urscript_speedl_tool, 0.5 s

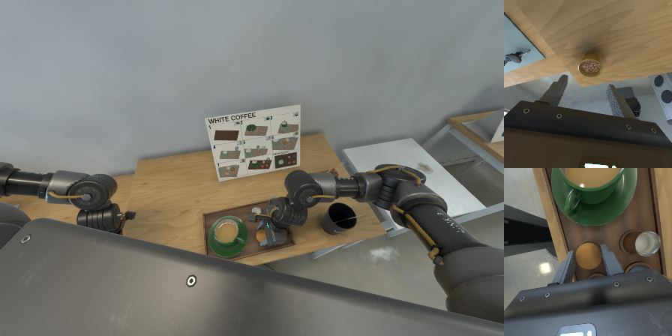R 37 649 160, -33 94 -7, -20 1 98, 47. L -437 631 70, -16 91 -39, 92 0 -39, 72. Base. Head 11 54. Camera 1566, 0 81 58, 100 0 0

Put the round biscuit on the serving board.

speedl(in_tool([-0.014, 0.001, 0.048, 0.00, 0.00, 0.00]), a=5) # right
rq_move(152) # right
speedl(in_tool([0.000, 0.000, 0.000, 0.00, 0.00, 0.00]), a=5) # left
rq_move(87) # left
set_base([0.000, 0.000, 0.000])
set_head([0.00, 0.00])
